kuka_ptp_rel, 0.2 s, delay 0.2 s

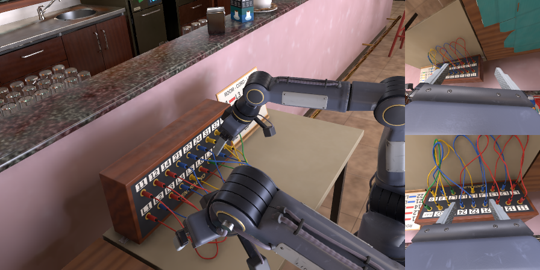R joints -79 35 -66 78 4 64 17, 508 -34 255, 49 0 -87, 0 100 0, 78. L joints -21 -28 -17 91 -10 84 -32, 312 332 326, 53 -28 -80, 47 88 0, 110. Torso joints 322. Base. Camera 3 719 832, 53 -68 -51, -81 -57 -8

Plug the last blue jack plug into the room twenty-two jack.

R: PTP_REL {A1 -3.77, A2 -2.48, A3 -0.82, A4 0.19, A5 -1.24, A6 4.72, A7 1.65}
R: GRIP(109.9)
